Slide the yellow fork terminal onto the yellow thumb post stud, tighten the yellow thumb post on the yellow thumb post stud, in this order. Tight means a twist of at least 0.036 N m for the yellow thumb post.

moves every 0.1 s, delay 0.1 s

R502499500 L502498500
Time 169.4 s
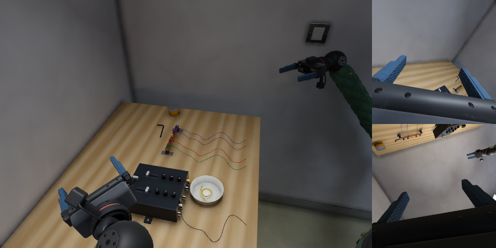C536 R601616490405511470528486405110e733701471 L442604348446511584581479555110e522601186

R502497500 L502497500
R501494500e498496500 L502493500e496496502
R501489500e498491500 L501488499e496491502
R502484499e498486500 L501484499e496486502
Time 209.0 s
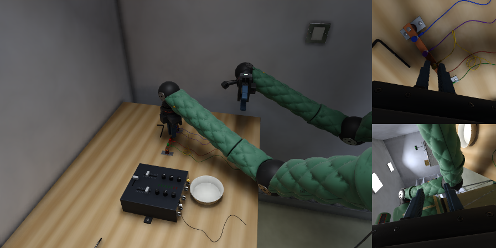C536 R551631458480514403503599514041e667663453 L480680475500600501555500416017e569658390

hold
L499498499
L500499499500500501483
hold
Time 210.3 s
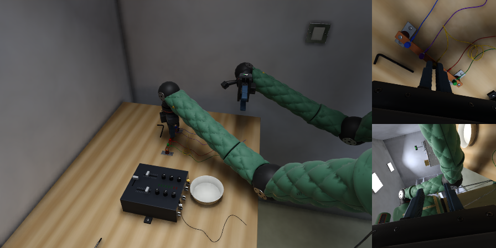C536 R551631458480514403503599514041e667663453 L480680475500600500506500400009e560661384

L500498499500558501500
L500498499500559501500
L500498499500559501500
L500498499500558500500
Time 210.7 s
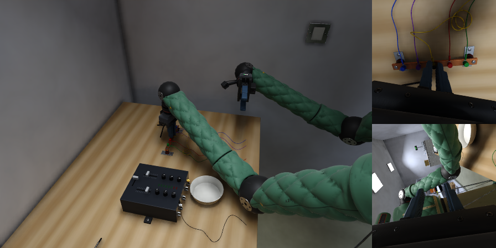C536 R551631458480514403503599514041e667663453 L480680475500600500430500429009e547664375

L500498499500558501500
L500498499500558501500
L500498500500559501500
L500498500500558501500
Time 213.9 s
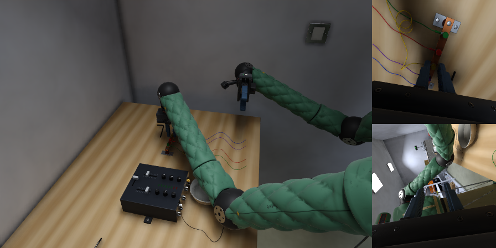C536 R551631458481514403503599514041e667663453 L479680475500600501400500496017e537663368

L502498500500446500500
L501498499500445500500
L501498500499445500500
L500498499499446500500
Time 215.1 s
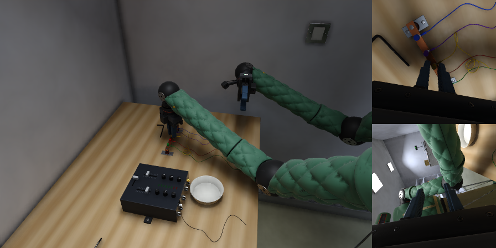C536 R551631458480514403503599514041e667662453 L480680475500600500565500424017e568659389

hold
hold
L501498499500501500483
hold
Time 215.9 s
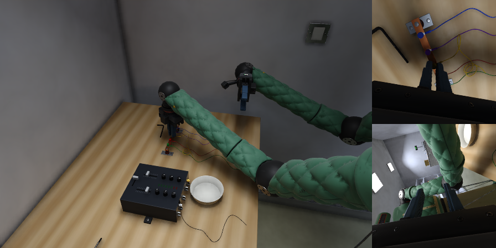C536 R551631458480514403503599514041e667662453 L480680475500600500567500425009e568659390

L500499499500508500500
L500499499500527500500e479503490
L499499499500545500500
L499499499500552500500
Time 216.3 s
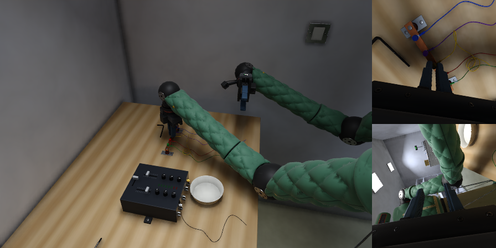C536 R551631458481514403503599514041e667663453 L480680475500600500538500407009e562661385

L499499499500554501500
L499499499500553501500
L499499499500554501500
L499499499500554501500
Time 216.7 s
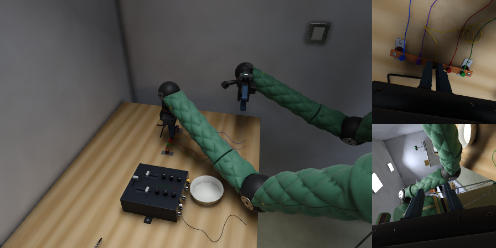C536 R551631458480514403503599514041e667663453 L480680475500600500463500407009e551663377

L499499499500554501500
L499499500500554500500
L500499500500553500500
L500499500500554501500
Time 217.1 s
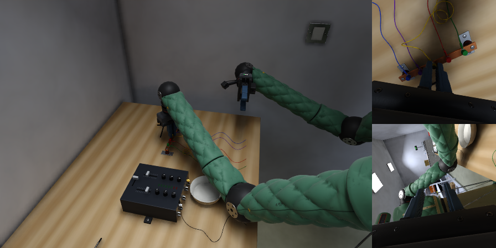C536 R551631458480514403503599514041e667663453 L480680475501600500409501459009e538663369

L500499500501554501500
L500499500501553501500
L500499500500553501500
L500499500500553501500
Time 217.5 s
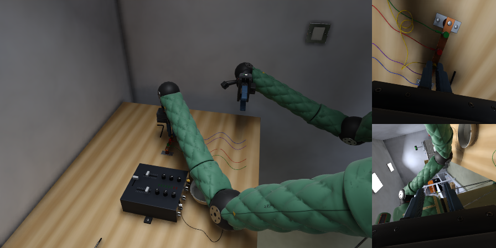C536 R551631458480514403503599514041e667663453 L480680475500600500406500534009e525660362

L500499500500554501500
L500499500500554501500
L500499500500553501500
L500499500500553501500
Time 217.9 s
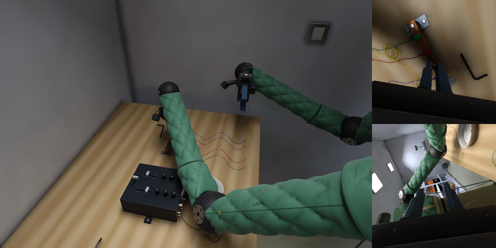C536 R551631458480514403503599514041e667663453 L480680475500600500456500590009e513654356

L500499500500546501500e482486497
L500499499500525500500
hold
L501499500
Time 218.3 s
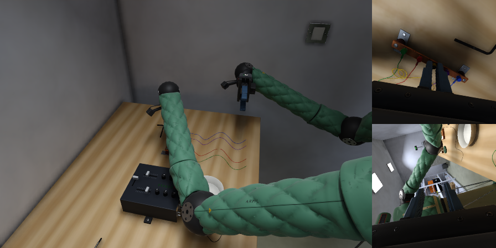C536 R551631458480514403503599514041e667663453 L480680475500600500497500600009e508651354

L501499500501500501500
hold
L500499499
L500499499500505500500
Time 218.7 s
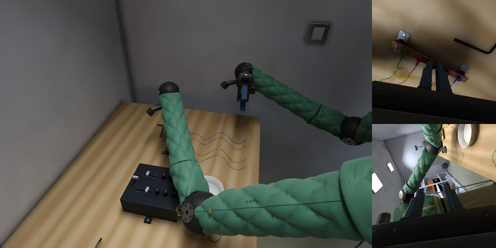C536 R551631458481514403503599514041e667663453 L480680475500600501497499600009e508651354

L500499499500517500500
L500499499500528500500
L500499499500532501500
L500499499500533501500
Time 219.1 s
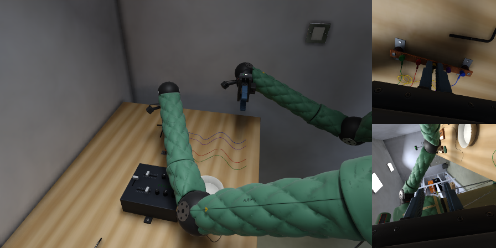C536 R551631458480514403503599514041e667663453 L480680475500600501530499595009e503648352

L500499499500533501500
L501498499500497500500
hold
hold
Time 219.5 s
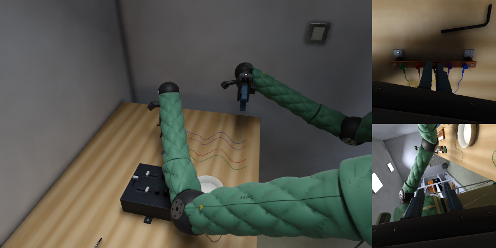C536 R551631458480514403503599514041e667663453 L480680475500600501539499592009e502647351

R502498499 L501498499
hold
L501498499500501500500
L501498499500513501500
L501498499500528501500
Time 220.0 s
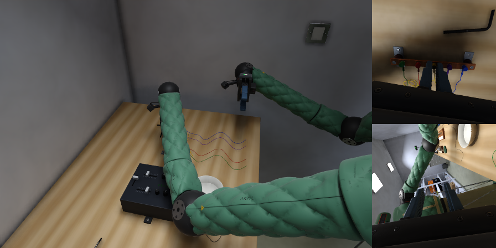C536 R551631458480514403503599514041e667663453 L480680475500600501545499589009e501646351

L501498499500526500500
hold
hold
hold
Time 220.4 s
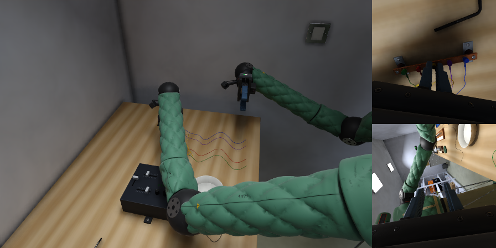C536 R551631458480514403503599514041e667663453 L480680475500600502564499577009e499644350

L501498499499501501510
L501498499499501501508
L501498499500500500500
hold
L501495500
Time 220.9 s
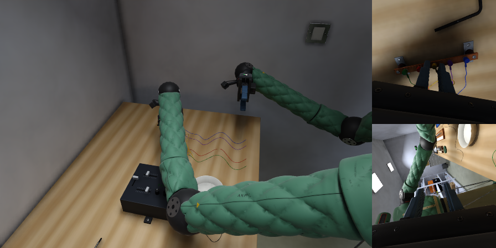C536 R551631458481514403503599514041e667663453 L480680475500600501564499577017e498644350

L501486500
L503476499501500502511
L505467497504500505500e498497500
L508464494507500508520
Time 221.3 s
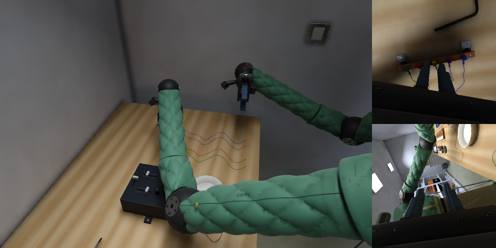C536 R551631458480514403503599514041e667663453 L480674475498600502564499577027e497643349

L510468492510500512500
L512472491512500514511
L512475490513500515500
L511475491512500514507
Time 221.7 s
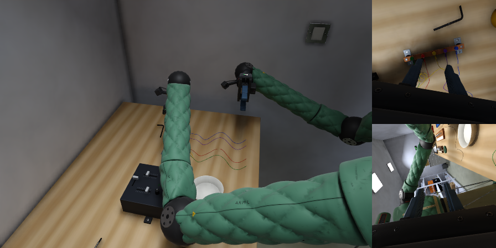C536 R551631458480514403503599514041e667663453 L484661472481597518564498577049e494644339

L511479492511500512500
L510481494509501510504
L507486494507500508500
L505490496504500506500
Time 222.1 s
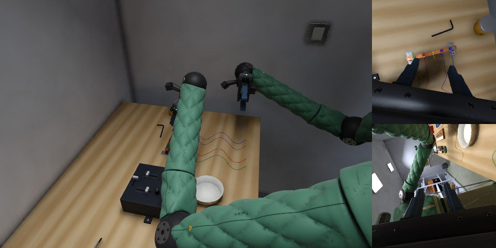C536 R551631458480514403503599514041e667663453 L488653468466588532565497576060e492645332

L503495498502500503500
L502497500
hold
hold
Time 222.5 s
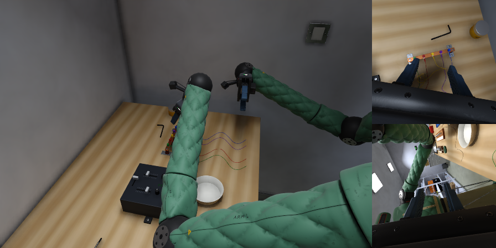C536 R551631458481514403503599514041e667663453 L488652468463586535565498576060e492645331

hold
hold
L502498500
hold
L502498501
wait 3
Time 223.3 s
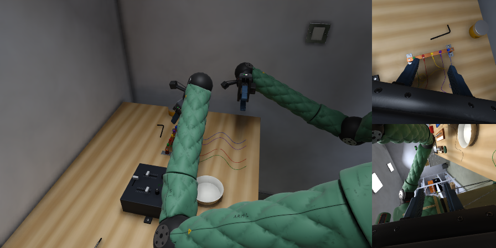C536 R551631458480514403503599514041e667663453 L489651468463586535565498576060e492645331

hold
hold
hold
hold
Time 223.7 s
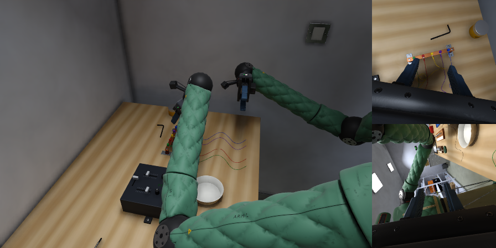C536 R551631458480514403503599514041e667663453 L489651468463586535565498576060e492645331

hold
hold
hold
hold
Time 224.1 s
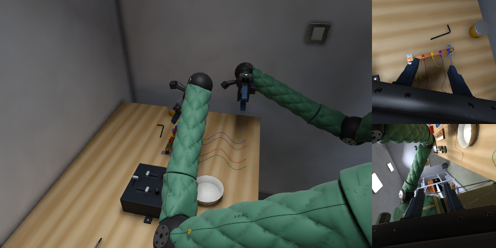C536 R551631458480514403503599514041e667663453 L489651468463586535565498576060e492645331

done
